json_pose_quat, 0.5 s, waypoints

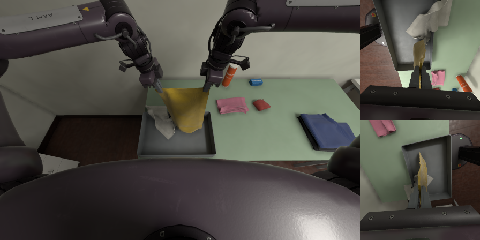R 480 -109 461, 5 10 -99, -99 10 -4, 4. L 497 90 434, 1 -25 -97, 99 -11 4, 3. Base. Head 0 62. Camera 122 1 851, 47 0 -89, 0 -100 0
{"right": {"position": [0.480, -0.109, 0.461], "rotation": [0.051, -0.669, 0.741, 0.021], "gripper": 0.004}, "left": {"position": [0.497, 0.090, 0.434], "rotation": [0.097, 0.740, 0.660, -0.079], "gripper": 0.003}, "base": [0.000, 0.000, 0.000], "head": [0.001, 1.082]}

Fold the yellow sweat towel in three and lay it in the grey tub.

{"right": {"position": [0.453, -0.124, 0.427], "rotation": [0.057, -0.663, 0.746, 0.016], "gripper": 0.006}, "left": {"position": [0.477, 0.076, 0.408], "rotation": [0.101, 0.744, 0.656, -0.074], "gripper": 0.000}}
